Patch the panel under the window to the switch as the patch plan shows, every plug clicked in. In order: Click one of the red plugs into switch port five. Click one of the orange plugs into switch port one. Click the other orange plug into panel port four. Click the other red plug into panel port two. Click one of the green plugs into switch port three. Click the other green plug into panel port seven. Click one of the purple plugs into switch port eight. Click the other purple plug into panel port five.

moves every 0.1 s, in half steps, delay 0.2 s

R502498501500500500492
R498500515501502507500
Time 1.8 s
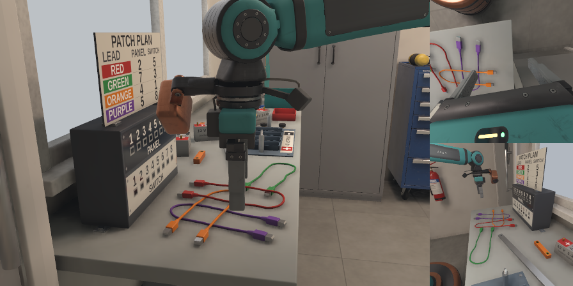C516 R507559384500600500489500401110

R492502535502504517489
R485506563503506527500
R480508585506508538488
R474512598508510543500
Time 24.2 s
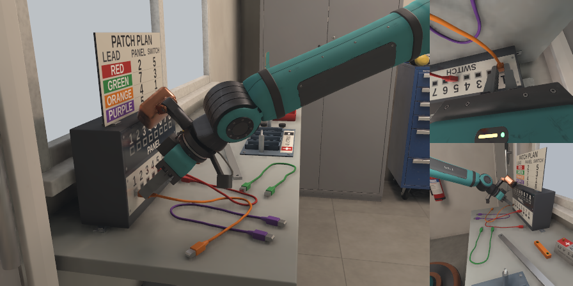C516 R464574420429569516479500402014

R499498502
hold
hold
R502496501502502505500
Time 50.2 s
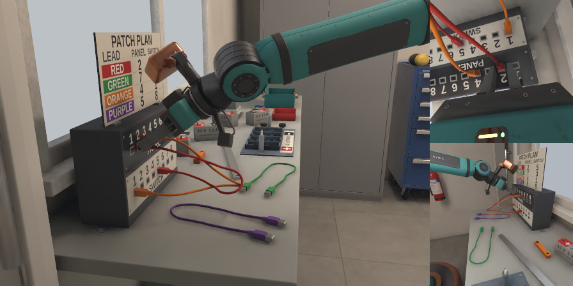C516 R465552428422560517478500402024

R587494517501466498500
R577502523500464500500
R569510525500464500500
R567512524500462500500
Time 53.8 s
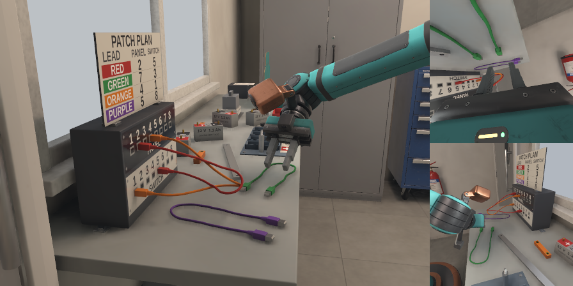C516 R532576455461561431587500451033

R490538476
R490526481
R493516484
R497508489
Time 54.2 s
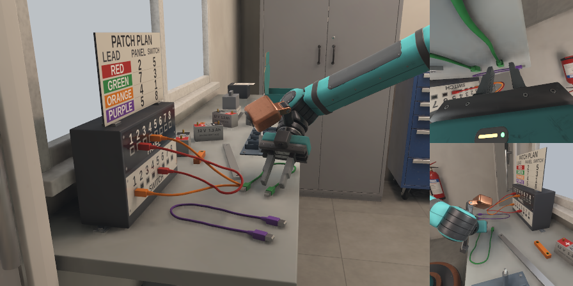C516 R530584451462560430588500452033

hold
hold
R502498501500500500467
hold
hold
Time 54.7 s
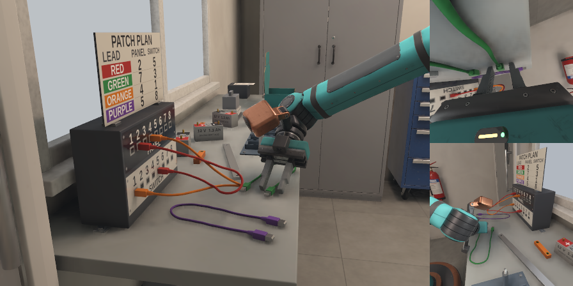C516 R529586449462560430588500452033

R501498498
hold
hold
hold
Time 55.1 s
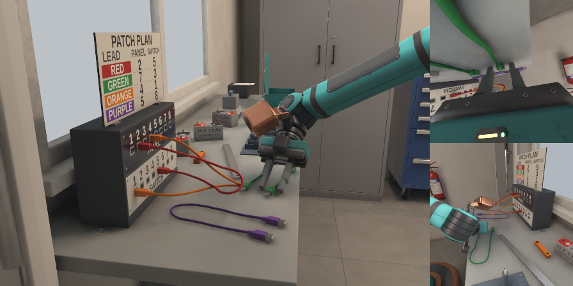C516 R529586449462560430588500452033

hold
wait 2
R501472498500502500500
R498446495500508500500
R492430486502520501500
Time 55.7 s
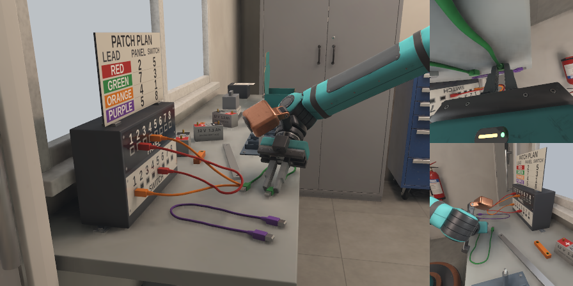C516 R529586449462560430588500452014

R486432476499534502500
R480438470501542503500
R478446469499546502500
R477450471502548501500
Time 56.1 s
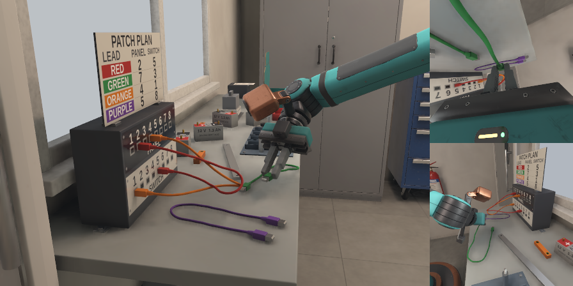C516 R527576447454561435581500441014

R477452471500548500500
R479450472501548503500
R476450473501548503500
R468452475502548501500
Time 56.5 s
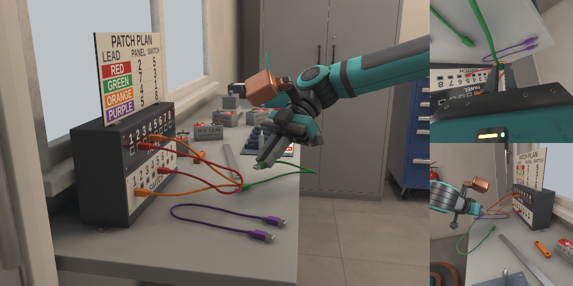C516 R523567442438561451562500422014

R455454477500548500500
R440454480500548500500
R426452484501548503500
R411452487501546503500
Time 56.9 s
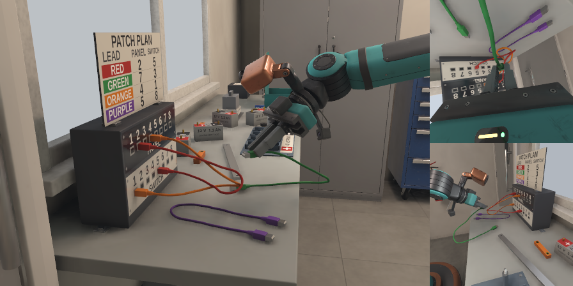C516 R517559437427561470538500407014

R400454490501544503500
R393458490501542503500
R392458492501540503500
R392462492501540503500
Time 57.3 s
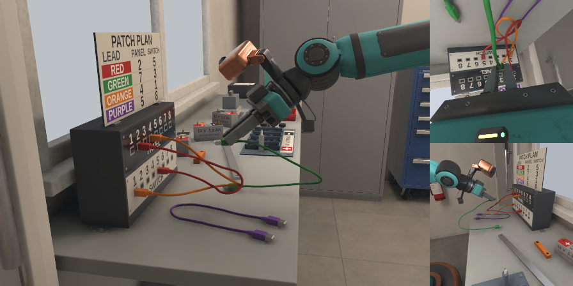C516 R501552435422561491511500401014

R391472494501540503500
R399492496499538502500
R425532499499528502500
R456570500
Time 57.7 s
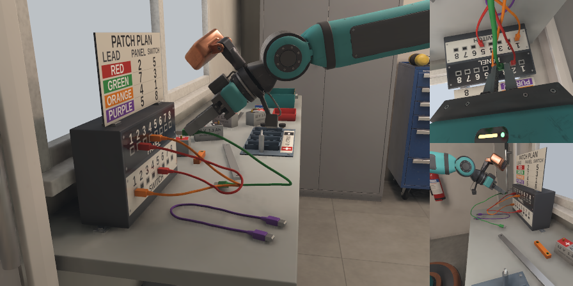C516 R482547434421561510488501401014

R478596502
R490602501
R492596502
R491580504
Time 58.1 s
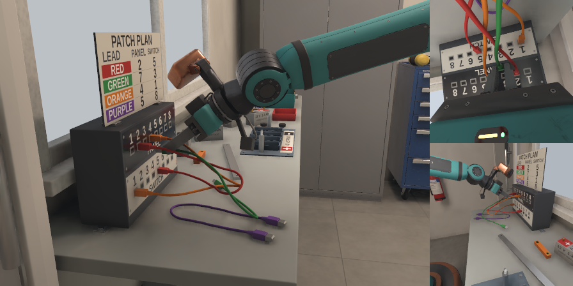C516 R474558434422560517478500402014

R489556503
R489534503
R495516502
hold
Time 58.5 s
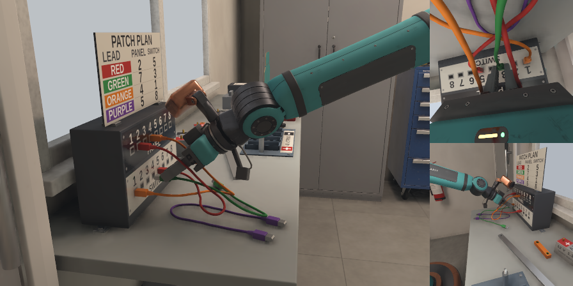C516 R472572434422561517478500402014

R502500501
hold
hold
hold
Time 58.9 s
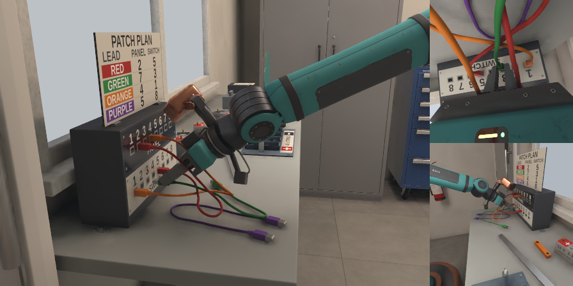C516 R471573435422561517478500402014

hold
hold
hold
hold
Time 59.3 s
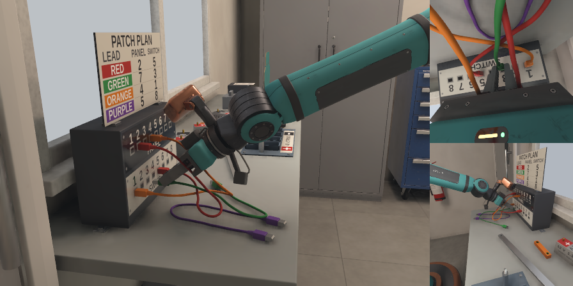C516 R471573435422561517478500402014

hold
hold
R496496500
R488496500
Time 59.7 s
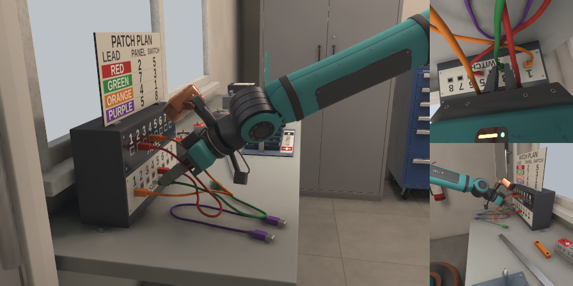C516 R471573435422561517478500402014

R485498503
R485498503
R487498502
R489496503
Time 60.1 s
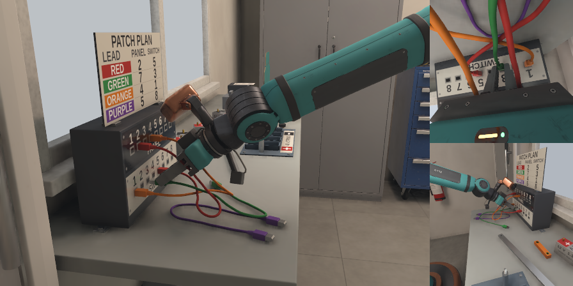C516 R469573435422561517478500402014

R489496503
R487498502
R487498502
R485498503
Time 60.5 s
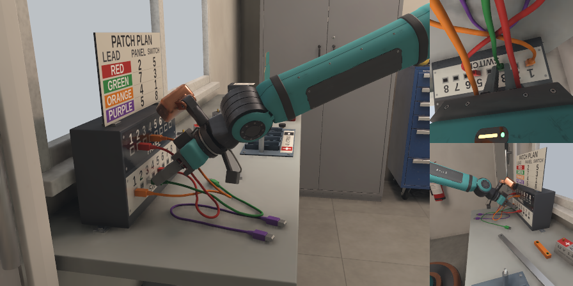C516 R467573435423561517478500402014

R485498503
R482498504501500503500
R480498503
R480498503
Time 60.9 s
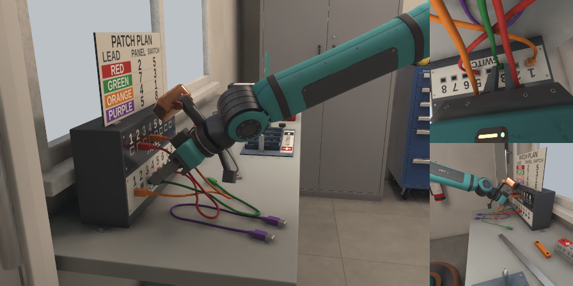C516 R466573436423561517478500402014

R482498504
hold
R482498504500500504500
hold
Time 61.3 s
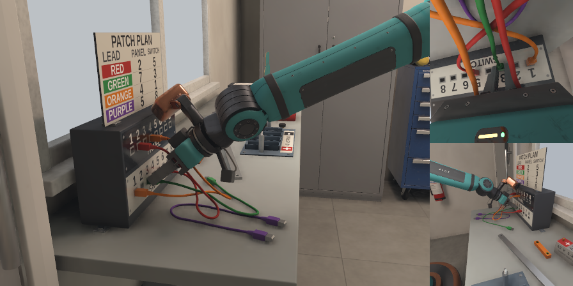C516 R465573436423562518478501402014

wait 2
R495498502
R504498497
R506498497
hold
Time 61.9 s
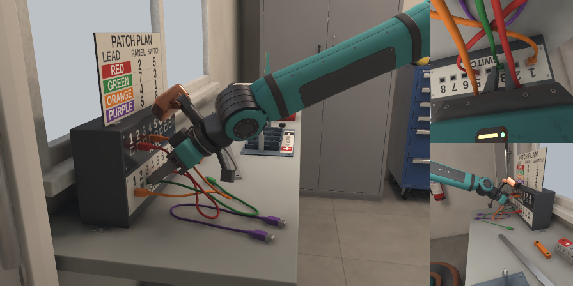C516 R465573436423562518478500403014

R505498498
hold
hold
R503496499
hold
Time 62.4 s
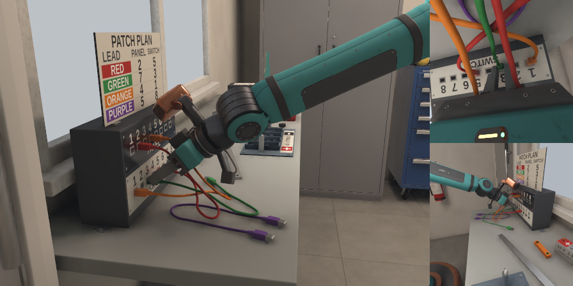C516 R465573436422560518478500402014

hold
hold
R504496497500500500510
hold
R503498499
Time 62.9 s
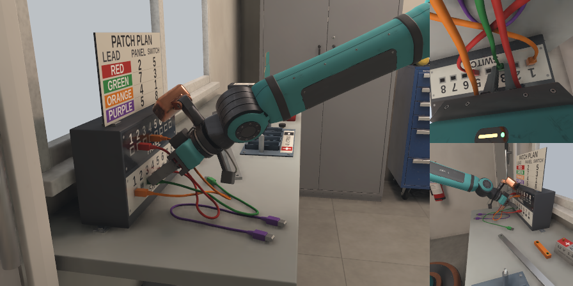C516 R465573436422561518478500402014

hold
hold
hold
hold
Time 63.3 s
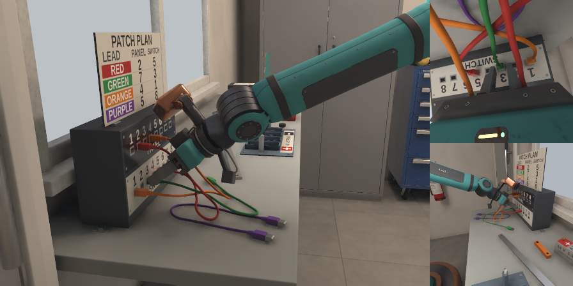C516 R466573436422561518478500402024

hold
hold
R502498501
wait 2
R521484496
R544468491
R572446483
R589432481500500500503
R600424478
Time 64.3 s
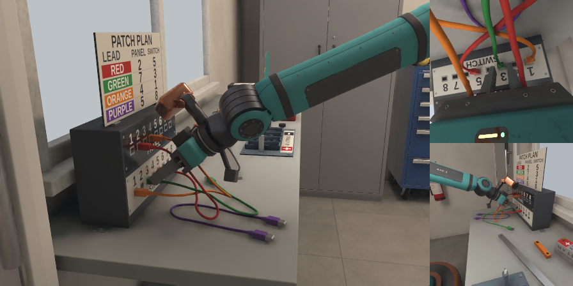C516 R468571435423561518478500402024

R603424485500504500500
R596444506500514500500
R582472530500528500500
R565500552500540500500
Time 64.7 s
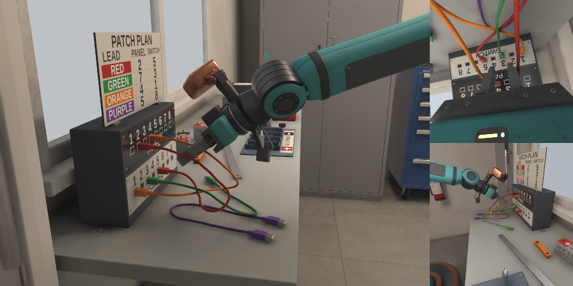C516 R484560432422560518477500403027

R551514561500544500503
R537524565500546500500
R530530565501546498500
R521536565501548498500
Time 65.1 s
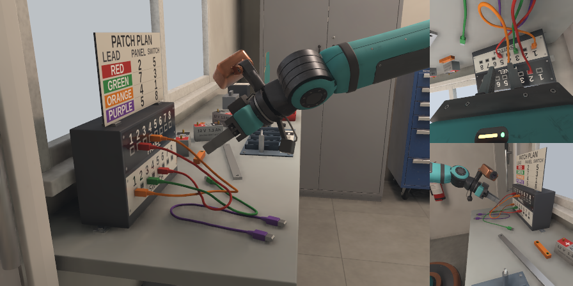C516 R496557439427560532459500409030

R515540563502548501500
R505542560502546501500
R501544556502542501500
R498538545501536498500
